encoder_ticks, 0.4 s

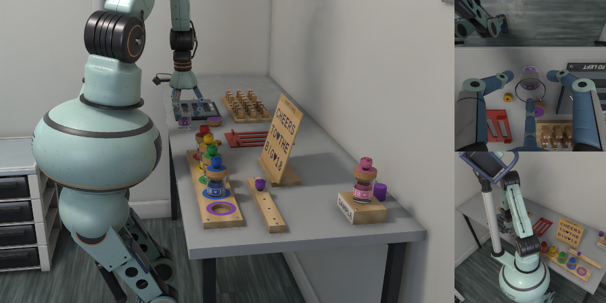R joints -60 38 122 -22 17 21, 178 358 59, 0 0 -100, 51 86 0, 63, tips 0 -40 146, 34 20 147, -34 20 147. Torso joints 290. Base. Camera 37 -1360 594, 16 92 -37, 99 -17 1
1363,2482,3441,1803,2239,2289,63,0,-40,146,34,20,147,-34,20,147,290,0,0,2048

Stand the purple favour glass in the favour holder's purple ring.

1363,2487,3441,1795,2233,2296,49,0,-34,146,27,15,147,-28,16,147,290,0,0,2048
